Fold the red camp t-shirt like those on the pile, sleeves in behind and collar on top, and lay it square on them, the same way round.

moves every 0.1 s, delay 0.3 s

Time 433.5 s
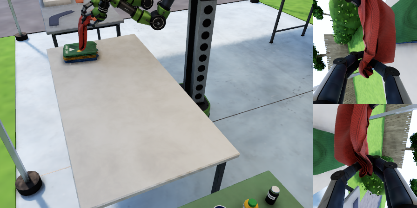C539 R375656684428551452458414472001t500491646i512508648m488510647e475651744 L384655649414550510550587494000t500509645i512494647m488493647e498654655

hold
hold
hold
hold
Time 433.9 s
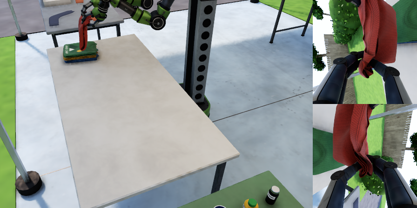C539 R375656684428551452458414472001t500491646i512508648m488510647e475651744 L384655649414550510550587494000t500509645i512494647m488493647e498654655

hold
hold
hold
hold
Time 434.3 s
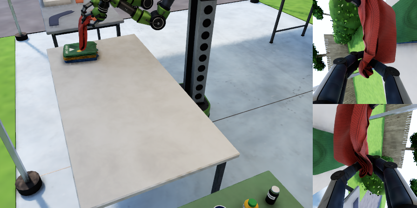C539 R375656684428551452458414472001t500491646i512508648m488510647e475651744 L384655649414550510550587494000t500509645i512494647m488493647e498654655

hold
hold
hold
hold
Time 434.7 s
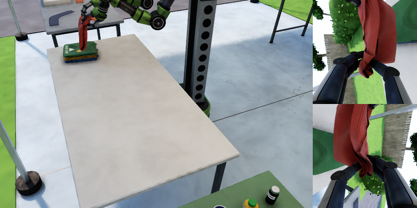C539 R375656684428551452458414472001t500491646i512508648m488510647e475651744 L384655649414550510550587494000t500509645i512494647m488493647e498654655

hold
hold
hold
hold
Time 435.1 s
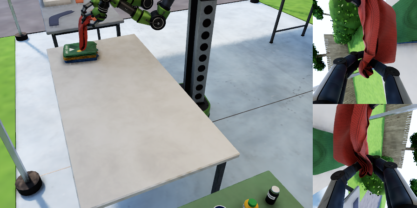C539 R375656684428551452458414472001t500491646i512508648m488510647e475651744 L384655649414550510550587494000t500509645i512494647m488493647e498654655

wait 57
R497499501 L497499501
R493499502 L493499502
R486499504 L486499504
R481499506 L480500505
R475500507500501500500 L474500506500501500500
